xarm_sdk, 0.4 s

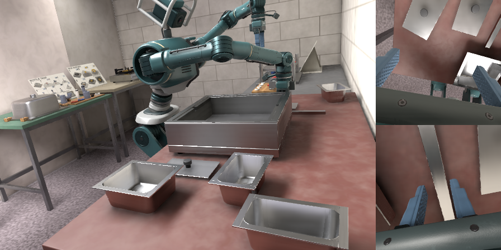R 553 7 36, -1 0 -100, 5 100 0, 35. L 421 231 298, 0 0 -100, 0 -100 0, 110. Base. Camera 699 -1274 383, -43 86 -29, 90 40 -14
right.set_servo_cartesian([553.4, 6.7, 36.2, 179.9, -0.6, 177.1])
right.set_gripper_position(269)
left.set_servo_cartesian([421.2, 231.4, 297.7, 180.0, 0.0, 0.0])
left.set_gripper_position(850)
base.move(0.0, 0.0, 0.0)

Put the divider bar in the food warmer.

right.set_servo_cartesian([554.5, 7.6, 19.4, 180.4, -0.5, 176.6])
left.set_servo_cartesian([421.2, 231.5, 297.7, 180.0, 0.0, 0.1])
base.move(-0.1, -0.1, 0.0)
